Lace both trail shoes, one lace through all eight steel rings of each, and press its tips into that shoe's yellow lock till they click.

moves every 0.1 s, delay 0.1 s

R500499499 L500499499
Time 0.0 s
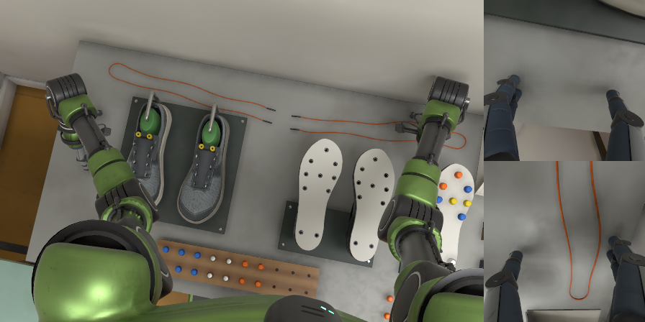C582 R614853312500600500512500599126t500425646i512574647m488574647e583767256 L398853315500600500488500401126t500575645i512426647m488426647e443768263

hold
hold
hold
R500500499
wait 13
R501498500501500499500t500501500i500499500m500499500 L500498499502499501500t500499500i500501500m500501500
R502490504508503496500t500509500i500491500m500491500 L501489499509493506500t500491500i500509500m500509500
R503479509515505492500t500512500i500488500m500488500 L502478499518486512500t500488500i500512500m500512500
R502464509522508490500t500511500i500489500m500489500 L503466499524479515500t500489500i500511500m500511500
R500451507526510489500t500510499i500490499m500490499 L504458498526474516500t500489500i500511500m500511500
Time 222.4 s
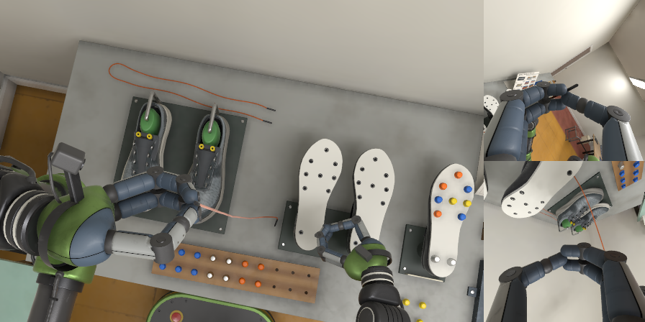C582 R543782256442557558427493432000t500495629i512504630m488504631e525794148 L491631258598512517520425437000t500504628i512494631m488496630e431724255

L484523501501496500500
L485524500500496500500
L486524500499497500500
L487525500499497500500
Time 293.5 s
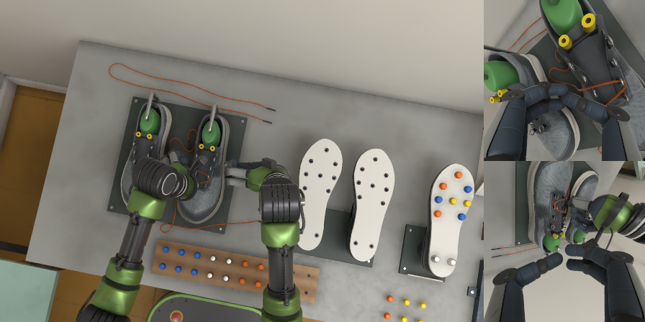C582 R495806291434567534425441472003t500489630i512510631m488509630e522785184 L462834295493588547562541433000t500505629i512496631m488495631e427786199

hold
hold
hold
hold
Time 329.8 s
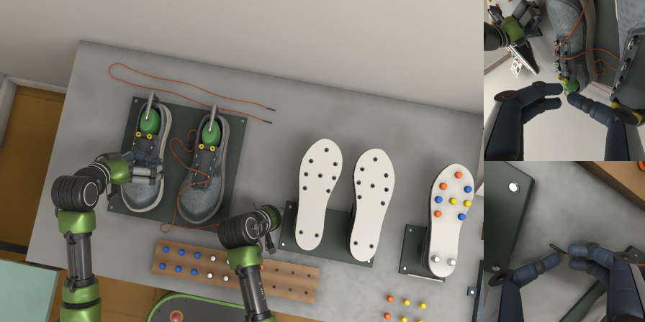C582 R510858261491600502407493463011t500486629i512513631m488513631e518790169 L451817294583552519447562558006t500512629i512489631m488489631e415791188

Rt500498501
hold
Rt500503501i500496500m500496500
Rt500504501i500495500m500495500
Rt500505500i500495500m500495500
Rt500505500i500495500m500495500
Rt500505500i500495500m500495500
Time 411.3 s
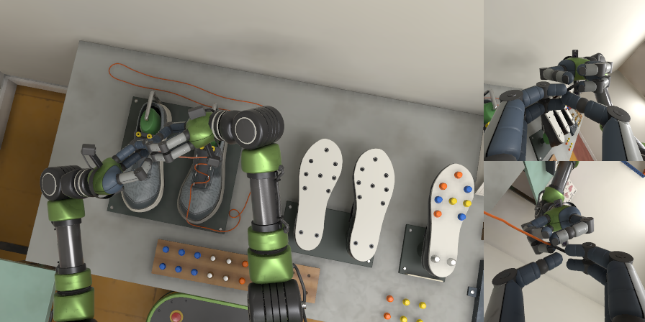C582 R455762295405512472508420441004t500488630i512509631m488509631e517760216 L456768293588490546525427437000t500505628i512494630m488495630e412790192

R534503506490511506500t500501500 L491511495518485513500
R535509505484516509500 L495513498523480517500
R532511504480520511500 L499514500525477519500
R529513504479521512500 L500515501526477520500
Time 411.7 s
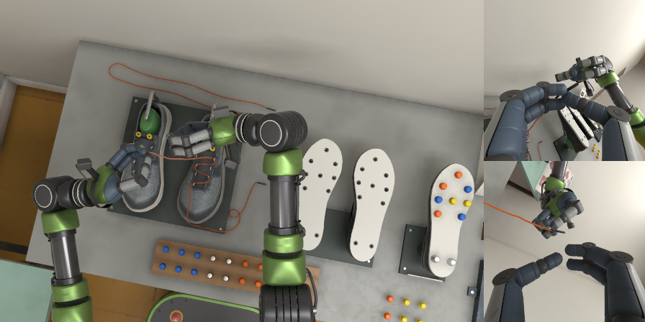C582 R466764299401500486506412453003t500489630i512509631m488510631e523764212 L453773293578492562550449430000t500505628i512494630m488495630e412792185

R527513503479521512500 L500516501527477520500
R525514502479521512500 L499516502527478520500
R524515500478520512500 L499516502528480521500
R521516497477519512500 L499516503528482522500
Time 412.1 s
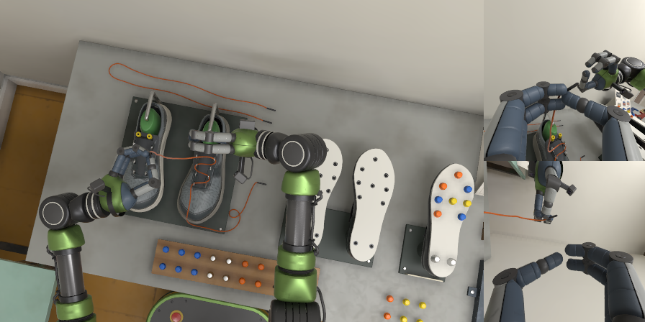C582 R475769301402486513510404475003t500489630i512509631m488510631e527773203 L453778294562487578576486437000t500505628i512494630m488495630e414793176

R519517494477518512500 L500516503529484523500
R516519491476517513500 L501516503529486524500
R513520489476517513500 L501515503529488525500
R511521486475516514500 L501515503528490526500
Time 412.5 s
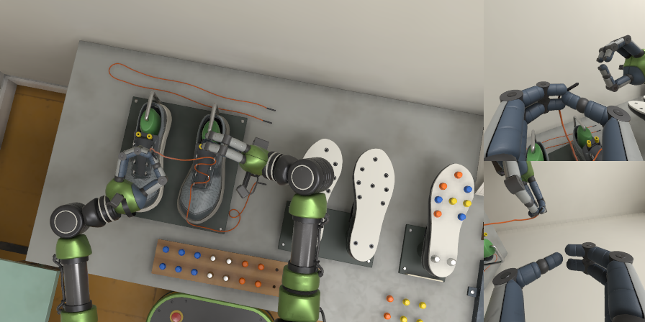C582 R481775299410480539521402500003t500489630i512509631m488510631e528780192 L453784296553476581584529454000t500505628i512494630m488495630e414793172

R508522483475514514500 L501514503528492527500
R506523480475513514500 L501514504527494528500t500498499m500502499
R504524479475513514500 L502513504527495529500i500503499
R504524478475513515500 L502513504526496530500
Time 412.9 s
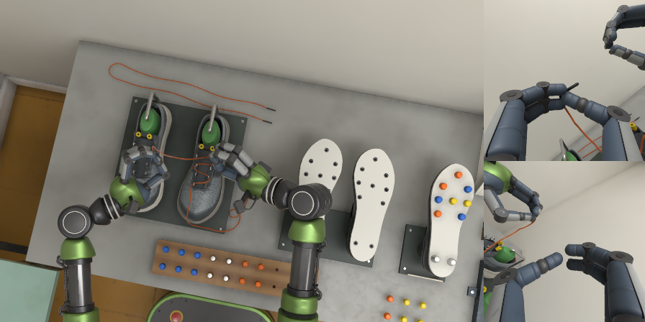C582 R484783294421482559538411524003t500489630i512510631m488510631e527787179 L453789298556468577571567476000t500505628i512495630m488495630e414793173

R503524478475512515500 L502513504526497530500
R503524478475512515500 L502513504526497531500
R503524478475512515500 L502512505526497530500
R503524478475513515500 L502512504526497530500
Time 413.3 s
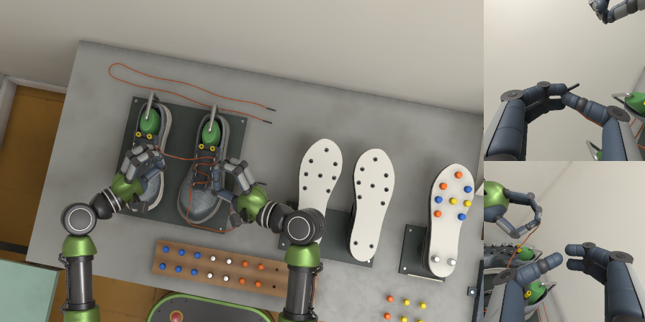C582 R486792287434490574557429542003t500489630i512510631m488510631e525791167 L454794299565468569541591503000t500505628i512495631m488495630e414793174

R504524478475513515500 L502512504526497530500
R504524478475512515500 L502513504526497531500
R504523479474512515500 L503513505526497531500
R503523479474512515500 L506514507526497530500
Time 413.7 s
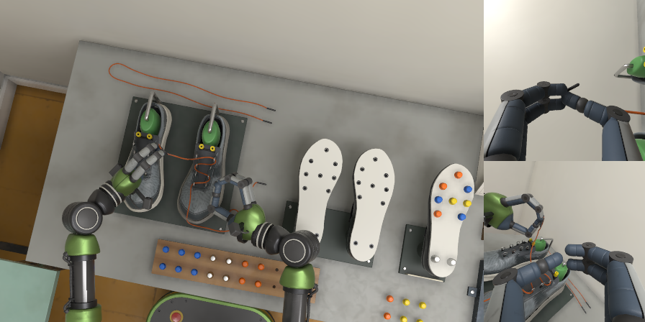C582 R488800280447504584574455549003t500489630i512510631m488510631e524793156 L455798301574473562506594533000t500505628i512495631m488495630e415793174

R503523480475513515500 L510515509526497530500
R502525482475513515500 L520519514523497527500
R500526487475513515500 L532523522518497521500
R496527499477511513500 L540528521512498513500
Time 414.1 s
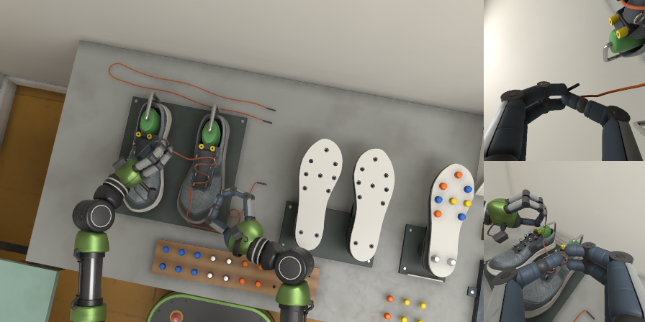C582 R489809274458523588587484546003t500489630i512510631m488510631e523794147 L461805306580482558476578557000t500505628i512495631m488495630e416793178

R491528515482508510500 L540531513
R487524527489505507500 L533531500
R486518530 L522527491500500501500
R489511523 L512519488
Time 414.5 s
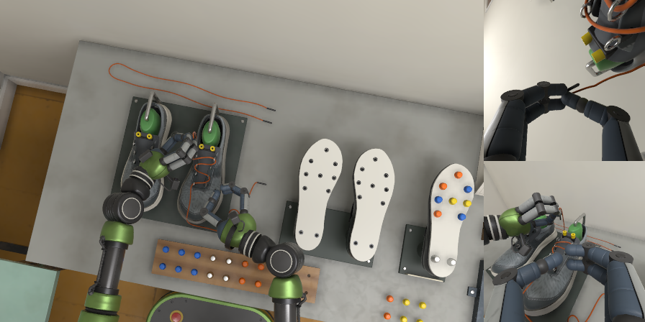C582 R485818281462534586591501541003t500489630i512509631m488510631e523793154 L473815309580484558471574561000t500505628i512495631m488495630e418792183

R494505513 L505510490
hold
hold
hold
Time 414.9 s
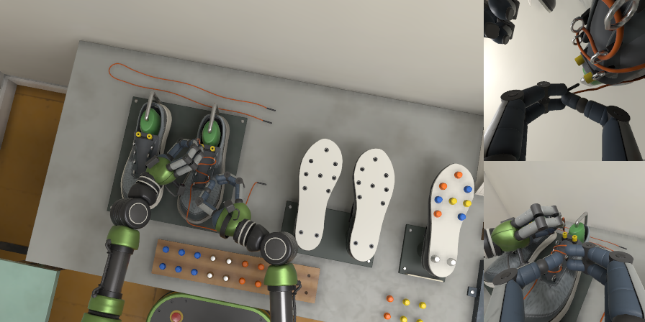C582 R483820285462534586591501540003t500489630i512509631m488510631e523793158 L474818306580484558471574561000t500505628i512495631m488495630e418792181

hold
hold
hold
L499499500
hold
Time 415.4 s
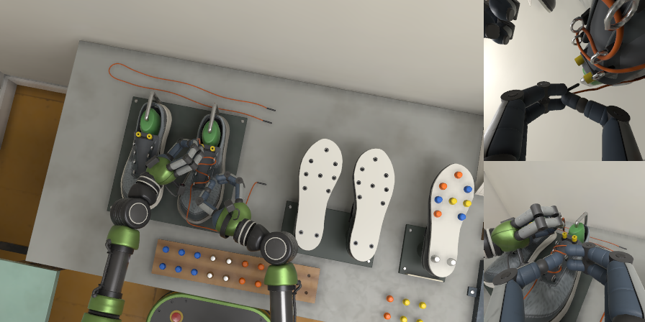C582 R483820285462534586591501540003t500489630i512509631m488510631e523793158 L474818307580484558471574561000t500505628i512495631m488495630e418792181

hold
hold
hold
R500493505490507501500 L501500499499500499500
R501486511481513503500 L501502499498500499500
